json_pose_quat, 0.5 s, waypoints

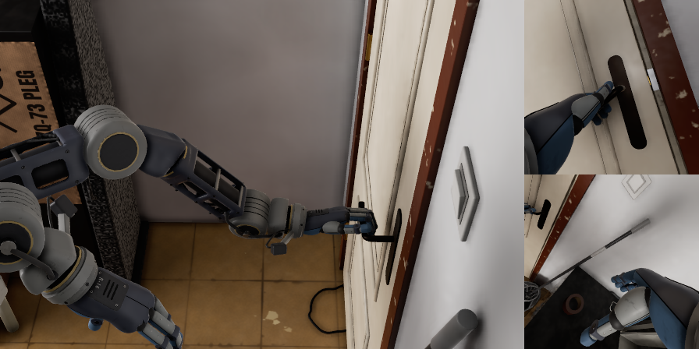R 644 31 462, 0 0 -100, 100 0 0, 81, tips 13 -10 103, 18 89 104, 3 90 105, -11 90 102. L 881 472 113, 77 -24 -59, -61 -53 -59, 0, tips 54 -81 67, 19 -68 88, 4 -71 93, -11 -67 88. Camera 901 -375 1246, -16 65 -75, 97 23 -1
{"right": {"position": [0.644, 0.031, 0.462], "rotation": [0.001, -0.707, -0.707, 0.001], "gripper": 0.081, "thumb": [0.013, -0.010, 0.103], "index": [0.018, 0.089, 0.104], "middle": [0.003, 0.090, 0.105], "ring": [-0.011, 0.090, 0.102]}, "left": {"position": [0.881, 0.472, 0.113], "rotation": [0.113, -0.755, 0.471, -0.441], "gripper": 0.000, "thumb": [0.054, -0.081, 0.067], "index": [0.019, -0.068, 0.088], "middle": [0.004, -0.071, 0.093], "ring": [-0.011, -0.067, 0.088]}}

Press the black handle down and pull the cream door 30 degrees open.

{"right": {"position": [0.644, 0.030, 0.461]}, "left": {"position": [0.883, 0.459, 0.108], "rotation": [0.050, -0.755, 0.422, -0.499], "thumb": [0.054, -0.080, 0.067], "middle": [0.004, -0.071, 0.094], "ring": [-0.011, -0.064, 0.088]}}
